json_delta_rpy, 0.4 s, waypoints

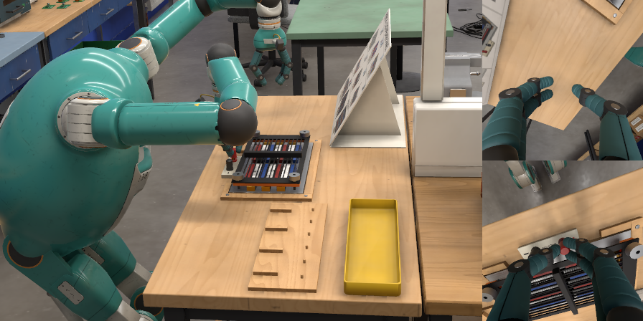R 362 -5 44, 4 6 -100, 33 94 7, 4, tips 0 -11 145, 12 9 146, -12 11 146. L 448 295 126, -1 0 -100, -93 -36 1, 28, tips 0 23 145, 12 -22 146, -12 -23 147. Base. Camera 575 -1830 779, -10 92 -39, 100 8 -6

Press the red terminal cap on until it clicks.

{"right": {"position": {"x": 0.0, "y": 0.0, "z": -7.1}, "grip": 0.00, "thumb": {"thumb_x": 0.0, "thumb_y": 13.7, "thumb_z": -6.6}, "index": {"index_x": 0.0, "index_y": -9.9, "index_z": -4.5}, "middle": {"middle_x": 0.0, "middle_y": -14.0, "middle_z": -6.0}}, "left": {"thumb": {"thumb_x": 0.0, "thumb_y": 0.1, "thumb_z": 0.0}, "index": {"index_x": 0.0, "index_y": -0.1, "index_z": -0.1}, "middle": {"middle_x": 0.0, "middle_y": 0.1, "middle_z": 0.1}}, "base": {"forward": 0.1, "left": 0.0, "turn_left": 0.0}}
